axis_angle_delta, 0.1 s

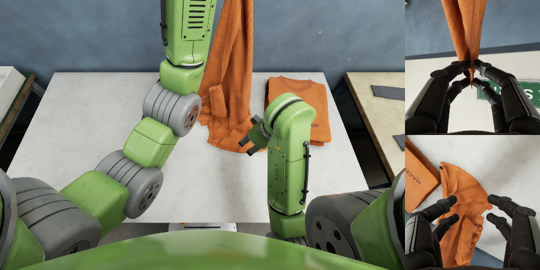R 364 -175 211, 26 0 -97, -63 76 -17, 50, tips 19 -33 147, 18 33 147, -18 33 147, -18 -33 146. L 631 -81 602, 80 -33 -50, 38 93 0, 0, tips 19 8 148, 18 -8 149, -18 -10 148, -18 6 149. Base. Head 0 63. Camera 96 -1 773, 45 0 -89, 0 -100 0

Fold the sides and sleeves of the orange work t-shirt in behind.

right position: 0.0 0.0 0.0; rotation: -0.96 -0.29 0.00 0.1; gripper: 5.0; thumb: 0.0 0.0 0.0; index: 0.0 0.1 0.0; middle: 0.0 0.0 0.0; ring: 0.0 0.0 0.0
left position: 0.0 0.0 0.1; thumb: 0.0 -2.0 -1.0; index: 0.0 3.0 -1.7; middle: 0.0 2.7 -1.5; ring: 0.0 -2.9 -1.7
base: 0.0 0.0 0.0
